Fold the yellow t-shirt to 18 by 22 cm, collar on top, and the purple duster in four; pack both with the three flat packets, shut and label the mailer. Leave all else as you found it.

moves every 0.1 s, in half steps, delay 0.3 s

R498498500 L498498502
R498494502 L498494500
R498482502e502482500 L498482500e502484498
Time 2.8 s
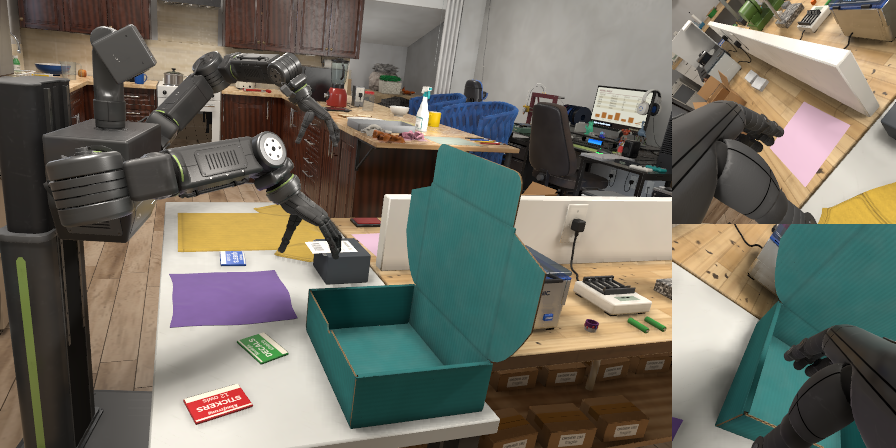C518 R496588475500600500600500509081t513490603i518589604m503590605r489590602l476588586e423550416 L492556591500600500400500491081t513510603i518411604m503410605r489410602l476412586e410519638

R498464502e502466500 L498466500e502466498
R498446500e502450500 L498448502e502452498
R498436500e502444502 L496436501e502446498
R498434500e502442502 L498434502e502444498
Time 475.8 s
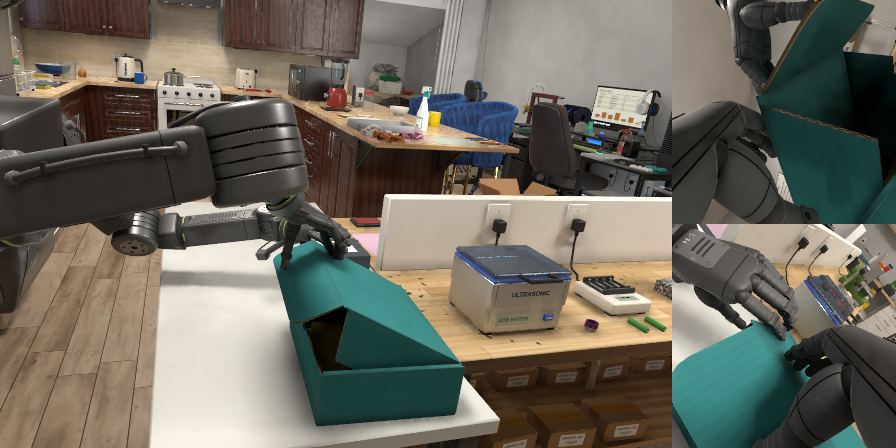C518 R498585457507600502581493558081t512490603i518589604m503589605r489590602l476588586e484524369 L510593479578547459488576564057t513495604i518426605m503427605r489426602l476425591e402598507

L505468519498490520500
L508472522497488526500t500503500i501497500m500497500r500498500l500497499
L512480521496488530500i500498500r500498500
L517490517496488530500t500503500i500498500m500497500r500497500l499497499
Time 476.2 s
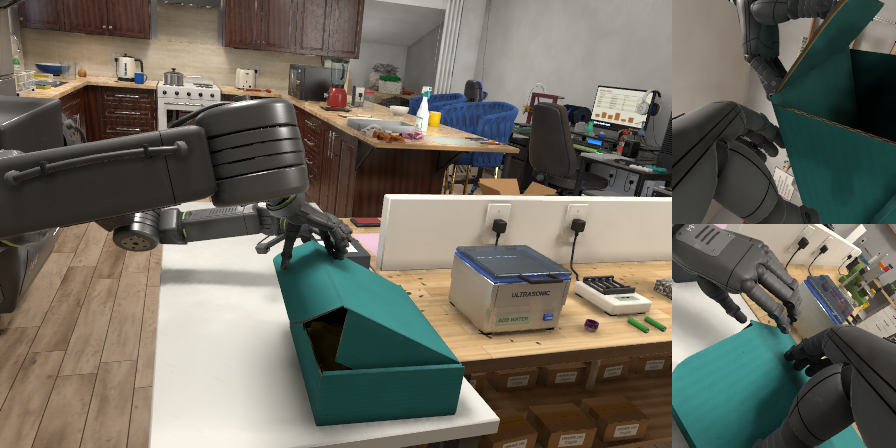C518 R498585457507600502581493558081t512490603i518589604m503589605r489590602l476588586e484524369 L510591481576551460483575563058t512496605i517425605m503425605r489425602l477423591e401596509

L519496516498488530500t500502500l500498499
L523500517498486530500t500502500i500498500m500498500r500498500l500498499
L524502515498486532500
Ri500498501 L526504515498486532500t500502500i500497500m500498500r500498500l500497499
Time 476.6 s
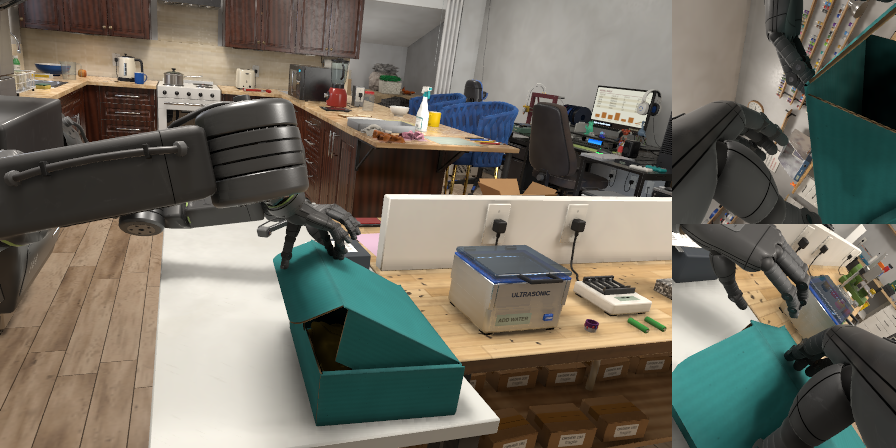C518 R498585457507600502581493558081t512490603i518589604m503589605r489590602l476588586e484524369 L512588484569562464466572560064t512499605i518423605m503422605r489422602l477421590e402589515

L528504513496486530500i500498500e532458514
L530504512496486530500t500502500i500498500m500497500r500497500l499496498
L531504510496486530500
L531506508498486530500t500502500i500498500
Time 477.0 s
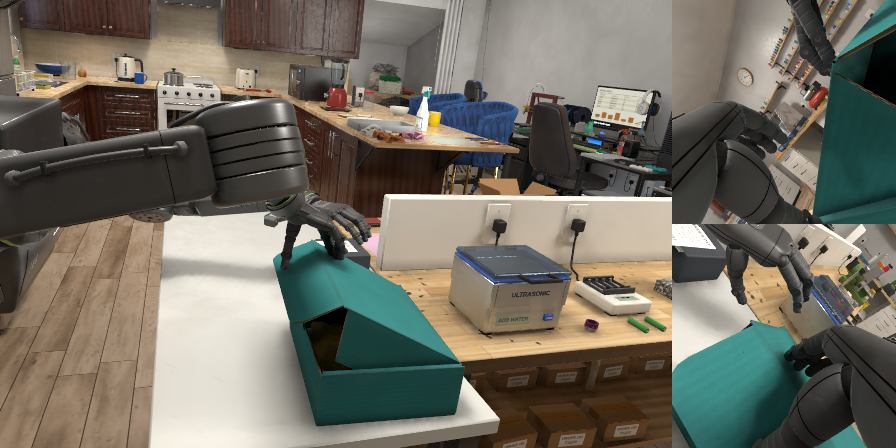C518 R498585457507600502581493558081t512490603i518589604m503589605r489590602l476588586e484524369 L517590488558575468447565555069t512502604i518420605m503420605r489420602l477420590e407581519

L534506504498488530500
L536508503498488530500t500502500i500498500m500499500r500499500l500496498
L539508499498488530500
L541510498498486530500t500501500i500499500m500498500r500498500
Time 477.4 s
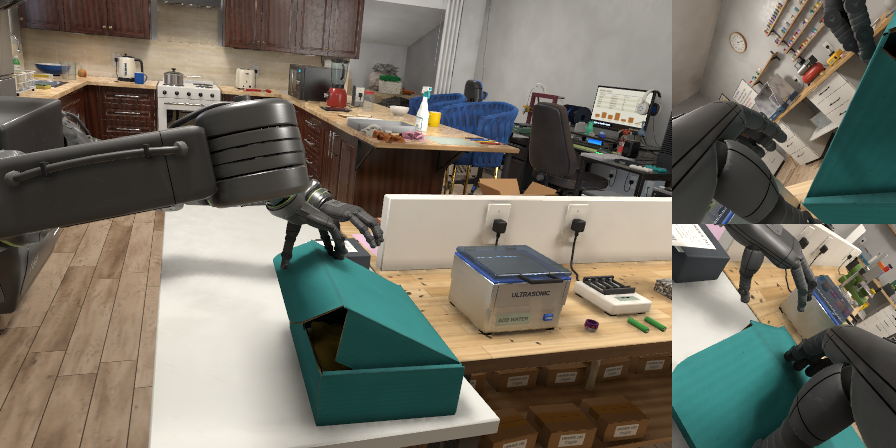C518 R498585457507600502581493558081t512490603i518588604m503589605r489590602l476588586e484524369 L521591489548582470435557550073t512503604i518418605m503418605r489418602l477420590e412577519

L542512496498486530500
L542516494498486530500t500501500i500499500m500498500r500498500l499497499
L540518493498486530500
L538520491498486530500t500502500i500499500m500498500r500498500l499497498
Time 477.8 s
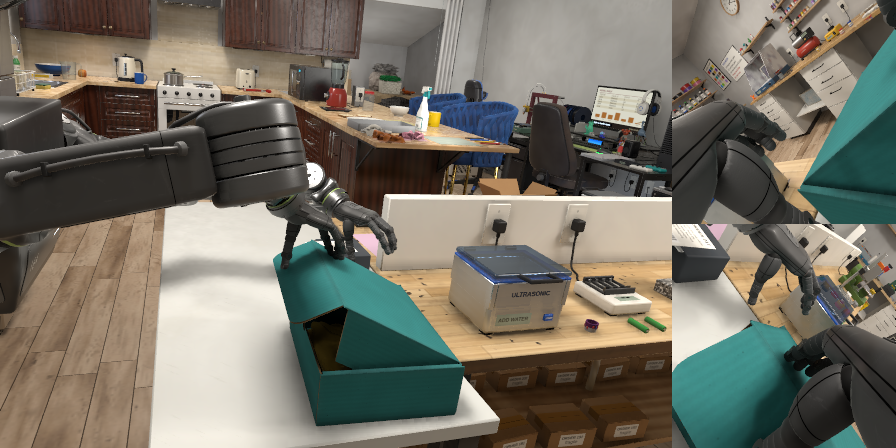C518 R498585457507600502581493558081t512490603i518588604m503589605r489590602l476588586e484524369 L527593490535589471423545545076t512505604i518416605m503417605r489416603l477418589e420572517

L534522490498486530500l500498499
L531528486497488528500
L528538483498490524500
L524546480498492520500
